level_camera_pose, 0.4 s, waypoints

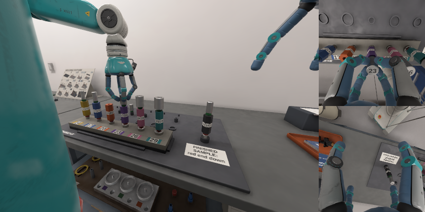R 231 -14 160, 0 100 0, -64 0 77, 126, tips 0 -73 123, 72 0 123, 0 72 123, -72 0 123. L -126 83 357, 2 100 -1, 89 -1 45, 17, tips 0 16 122, 14 0 122, 0 -14 122, -16 0 122. Base. Head 50 18. Camera 1080, 0 30 95, 100 0 0
R558496290500600500436500577126t500500500i500500500m500500500r500500500 L469521339502600499589499545017t500500500i500500500m500500500r500500500 B500500500 E500500

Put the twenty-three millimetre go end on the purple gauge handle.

L468521339502600500589499545018t500502500i502500500m500498500r498500500
